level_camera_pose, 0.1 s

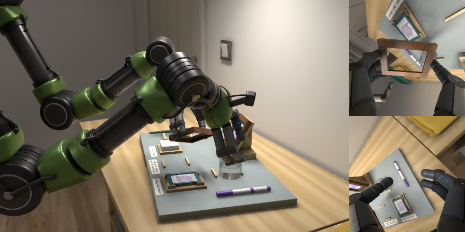R 138 289 659, 48 87 12, -26 27 -93, 54, tips 0 -36 133, 12 35 135, -12 35 135. L 42 311 829, 18 81 -56, 59 37 72, 99, tips 0 57 145, 12 -59 147, -12 -59 146. Base. Camera 1310, -1 30 95, 100 2 0
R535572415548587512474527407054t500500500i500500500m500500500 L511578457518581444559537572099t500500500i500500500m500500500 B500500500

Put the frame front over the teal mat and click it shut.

Rm500501501 L509579454510588453572526564084t500453493i500540497m500541497
